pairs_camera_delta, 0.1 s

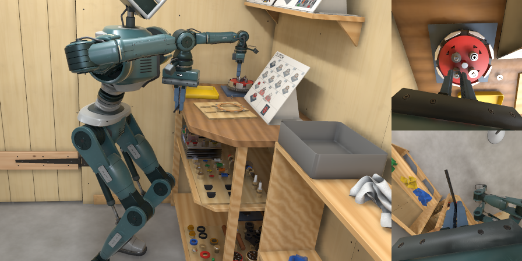R -53 -78 1228, -8 93 35, -98 -13 13, 4. L 244 -324 2176, -7 93 35, -14 34 -93, 18. Base. Camera 1388, 7 -93 -35

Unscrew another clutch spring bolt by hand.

R: position x=+0 y=+0 z=+0 grip=-3 | L: position x=+0 y=+0 z=+0 rotation rx=+0.0 ry=+0.1 rz=+0.0 grip=+6 | base forward=+0 left=+0 turn_left=+0.0
